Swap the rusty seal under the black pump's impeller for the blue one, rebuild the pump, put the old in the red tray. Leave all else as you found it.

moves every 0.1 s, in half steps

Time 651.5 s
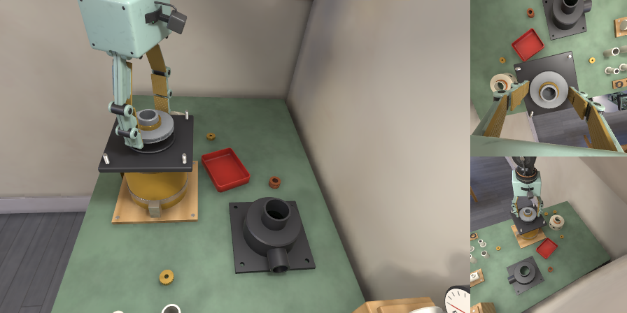C544 R466589364500600500481500402109e421429284

R500500500498418501500
R500500500498418501500
R500500500500418500500
R500500500500416500500
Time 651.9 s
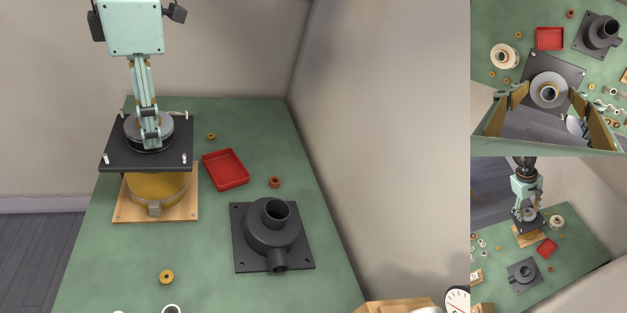C544 R466589364500600500540500408109e421429284

R500498500500416500500
R501502502500416500500
R500500500500418500500
R500500500500418500500
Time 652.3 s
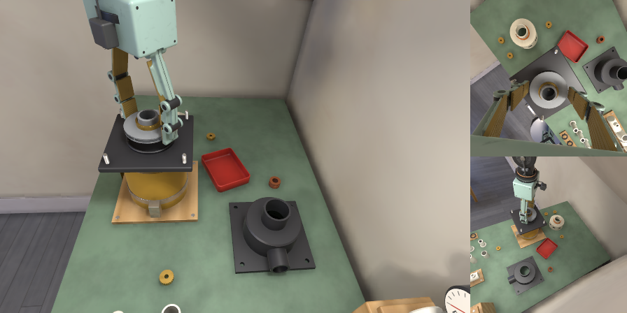C544 R466589364500600500585500447109e421429284

R500500500500418500500
R500500500500416500500
R500500500500416500500
R500500500500418500500
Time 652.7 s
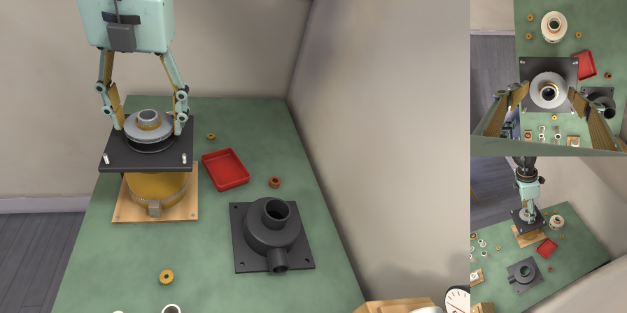C544 R466589364500600500600500505109e421429284

R500500500500416500500
R500500500500416500500
R500500500500418500500
R500500500500418500500
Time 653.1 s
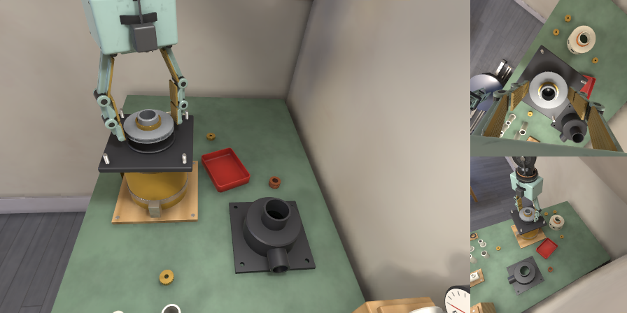C544 R466589364500600500579500561109e421429284

R500500500500436500500
R500500500500468500500
R500500500500492500500
R500500500500500500500
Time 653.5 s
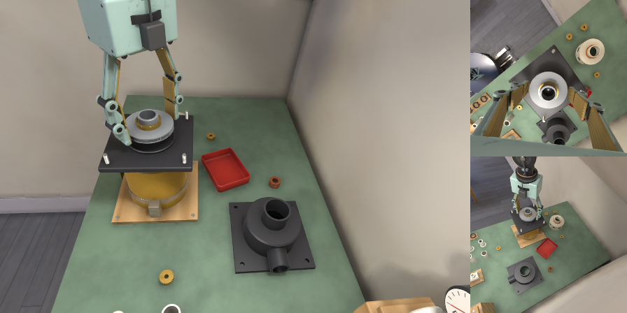C544 R466589364500600500564500577109e421429284

R500500500500500500460
R500500500500500500460
R500500500500500500460
R500500500500502500460
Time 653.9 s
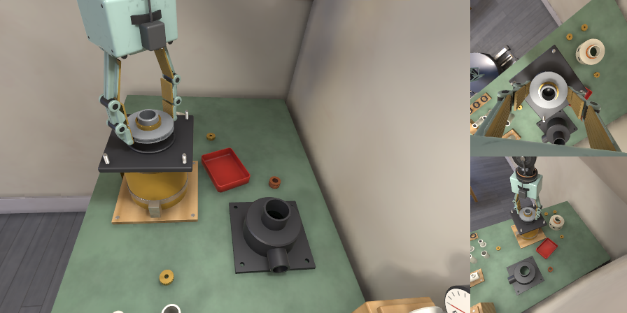C544 R466589364500600500564500577099e421429284

R500500500500502500490
R500500500500500500490
R500500500500500500490
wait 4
R500500500500534500500
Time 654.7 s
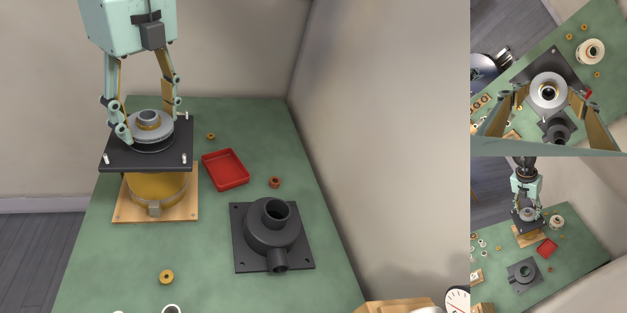C544 R466589364500600500565500576098e421429284

R500500500500570500500
R500500500500586500500
R500500500500586500500
R500500500500586500500
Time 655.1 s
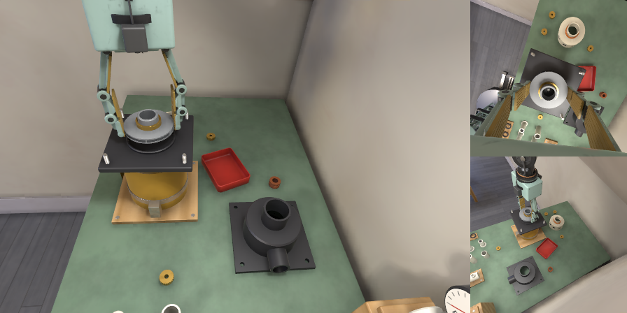C544 R466589364500600500597500524098e421429284

R500500500500584500500
R500500500500582500500
R500500500500582500500
R500500500500582500500
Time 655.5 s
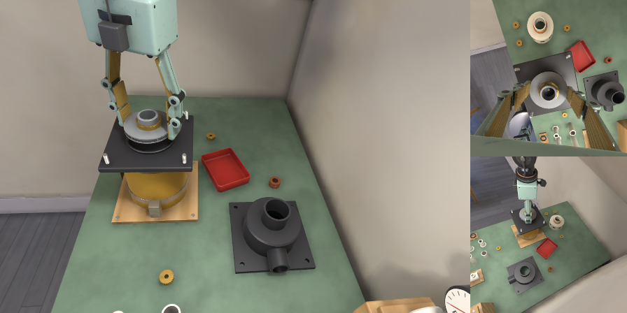C544 R466589364500600500594500465098e421429284

R500500500500584500500
R500500500500584500500
R500500500500586500500
R500500500500586500500
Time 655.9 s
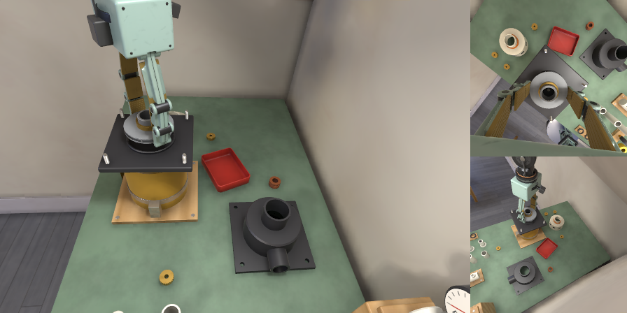C544 R466589364500600500556500417098e421429284

R500500500500584500500
R500500500500584500500
R500500500500584500500
R498500501500586500500
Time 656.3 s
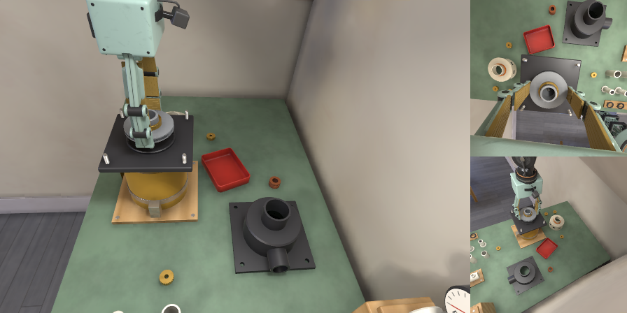C544 R466589364500600500506500400098e421429284

R498500501500586500500
R498500501500586500500
R500500500500586500500
R500500500500586500500
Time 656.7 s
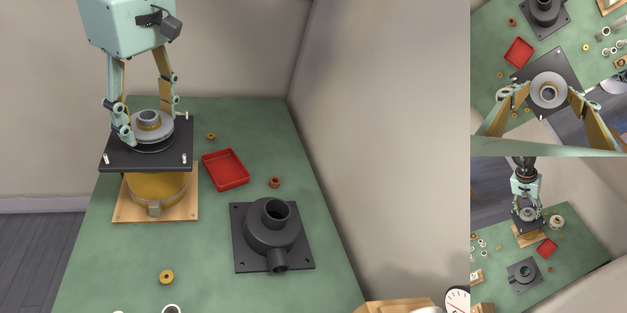C544 R466589364500600500439500420098e421429284

R500500500500586500500
R499500503500586500500
R499500503500586500500
R499500503500586500500
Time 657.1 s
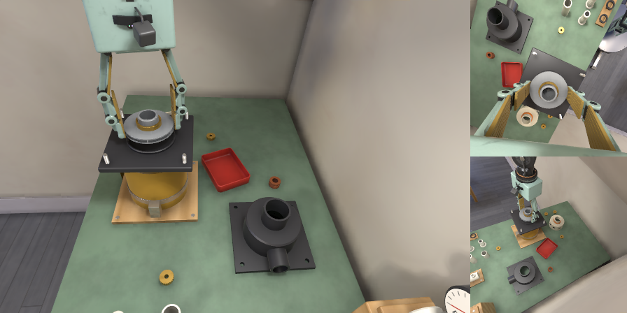C544 R466589363500600500404500471098e421429284

R501500502500586500500
R501500502500586500500
R501500502500578500500
R501500502500548500500
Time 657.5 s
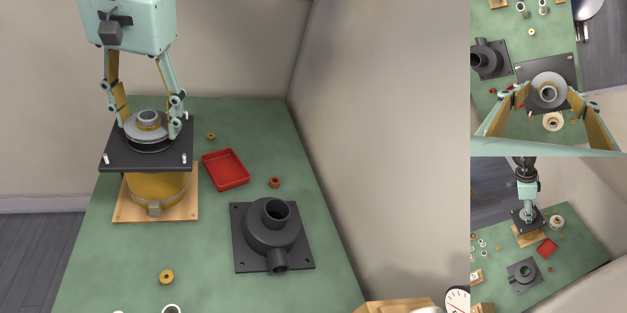C544 R466589363500600500404500528098e421429284

hold
R501500502500502500500
hold
hold
R501500502500498500511
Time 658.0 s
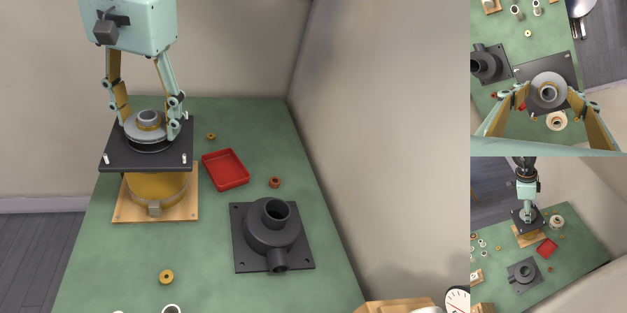C544 R466589363500600500405500531098e421429284

hold
hold
R500498500500500500500
R500500500500492500500
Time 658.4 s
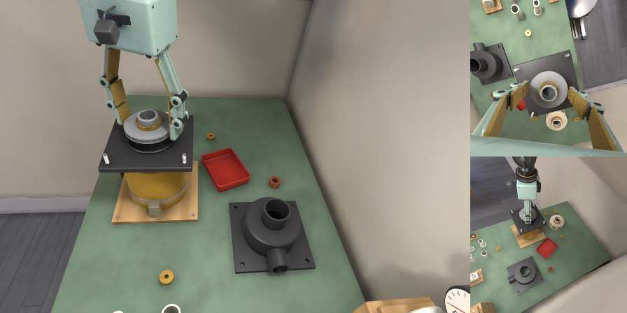C544 R466589364500600500405500530110e421430284

R500500500500462500500
R500500500500432500500
R500500500500418500500
R500500500500416500500
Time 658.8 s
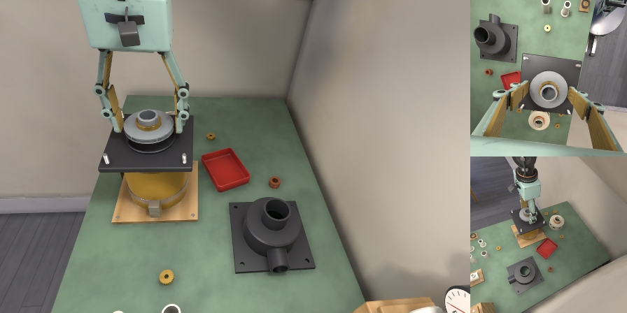C544 R466589364500600500401500483109e421429284

R500500500500416500500
R500500500500416500500
R500500500500416500500
R500500500500416500500
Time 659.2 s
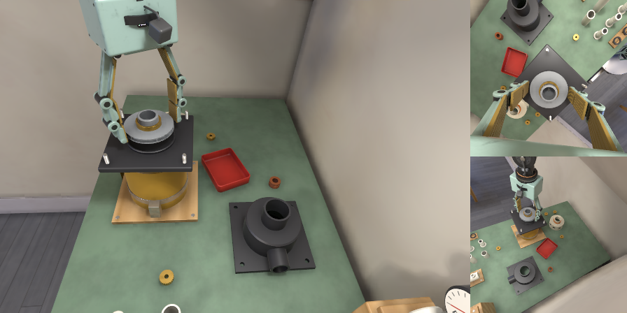C544 R466589364500600500424500435109e421429284

R500500500500416500500
R500500500500416500500
R500500500500414500500
R500500500500416500500
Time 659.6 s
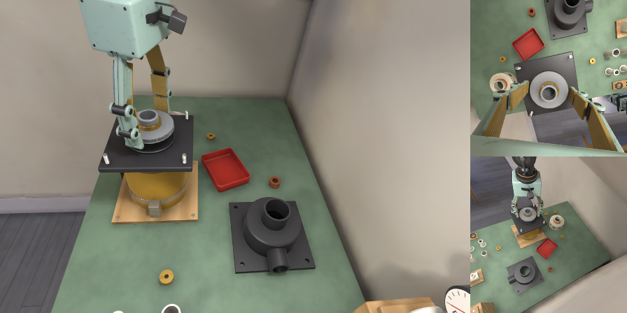C544 R466589364500600500475500403109e421429284

R500500500500416500500
R500500500500416500500
R499500498500416500500
R499500498500416500500
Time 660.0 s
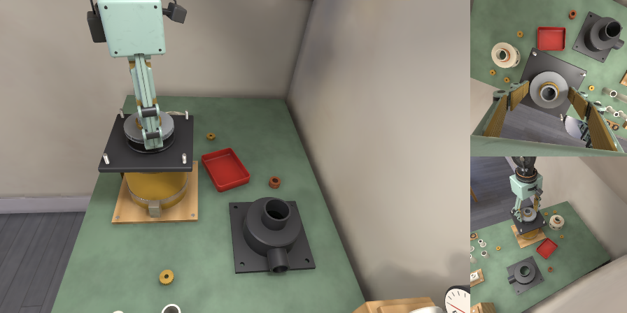C544 R466589364500600500542500409109e421429284

R500500500500416500500
R500500500500416500500
R500500500499416498500
R500500500499416498500
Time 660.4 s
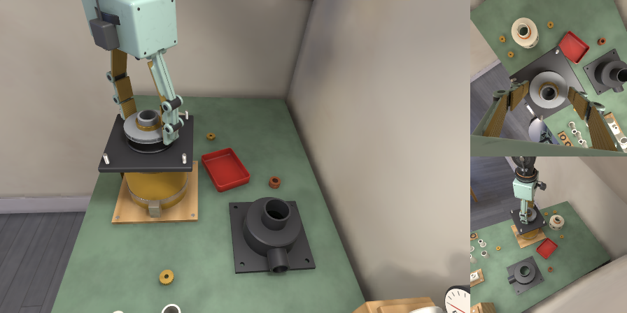C544 R466589364500600500587500450110e421429284

R500500500500416500500
R502500499498416501500
R500500500500416500500
R499500503500416500500
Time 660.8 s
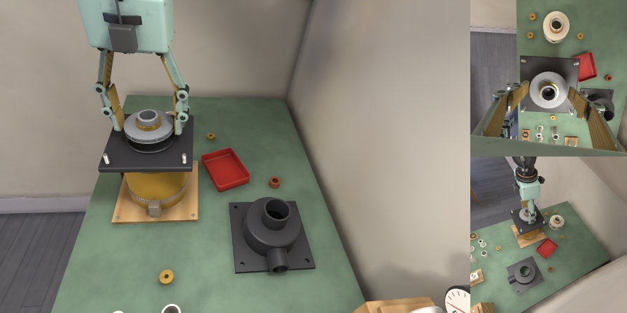C544 R466589364500600500600500501110e421429284

R500500500500416500500
R500500500500416500500
R500500500500416500500
R500500500500416500500
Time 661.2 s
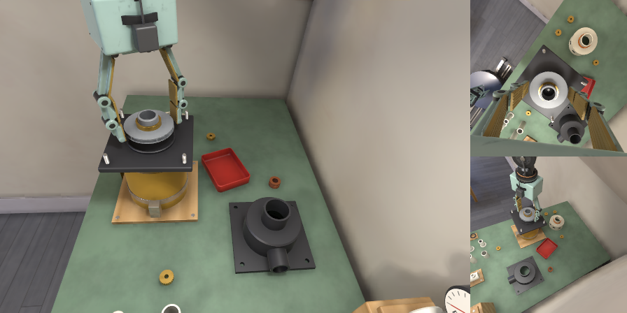C544 R466589364500600500576500565109e421429284

R500500500500416500500
R500500500500416500500
R500500500500430500500
R500500500500460500500
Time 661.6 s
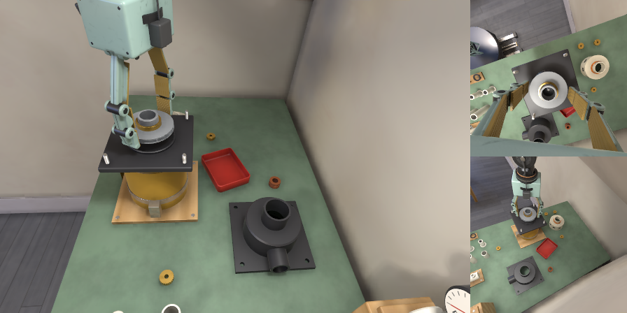C544 R466589364500600500532500595109e421430284

hold
hold
R500500500500502500460
R500500500500500500460
